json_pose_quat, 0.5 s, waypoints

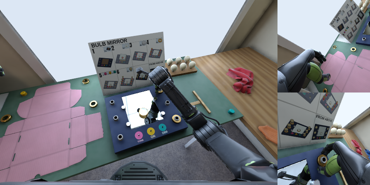R 541 -120 48, -1 -1 -100, 86 -51 -1, 43, tips 15 17 124, 24 75 125, 6 76 125, -10 43 56, -22 42 51. L 364 482 310, 0 -1 -100, -98 20 -1, 45, tips 15 -17 125, 23 -76 126, 6 -77 126, -10 -40 66, -22 -39 59. Base. Head 0 52. Camera 97 3 578, 62 0 -78, 0 -100 0
{"right": {"position": [0.541, -0.120, 0.048], "rotation": [0.000, -0.868, -0.496, 0.007], "gripper": 0.043, "thumb": [0.015, 0.017, 0.124], "index": [0.024, 0.075, 0.125], "middle": [0.006, 0.076, 0.125], "ring": [-0.010, 0.043, 0.056], "little": [-0.022, 0.042, 0.051]}, "left": {"position": [0.364, 0.482, 0.310], "rotation": [0.001, 0.632, -0.775, 0.004], "gripper": 0.045, "thumb": [0.015, -0.017, 0.125], "index": [0.023, -0.076, 0.126], "middle": [0.006, -0.077, 0.126], "ring": [-0.010, -0.040, 0.066], "little": [-0.022, -0.039, 0.059]}, "base": [0.000, 0.000, 0.000], "head": [0.000, 0.902]}

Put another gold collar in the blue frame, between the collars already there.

{"right": {"position": [0.517, -0.114, 0.082], "rotation": [0.000, -0.868, -0.496, 0.006], "gripper": 0.054, "thumb": [0.015, 0.012, 0.124], "index": [0.024, 0.081, 0.125], "middle": [0.006, 0.081, 0.125], "ring": [-0.010, 0.041, 0.064], "little": [-0.022, 0.040, 0.057]}, "left": {"rotation": [0.001, 0.631, -0.775, 0.004], "thumb": [0.016, -0.017, 0.125], "middle": [0.006, -0.076, 0.126], "ring": [-0.010, -0.040, 0.065], "little": [-0.021, -0.039, 0.058]}}
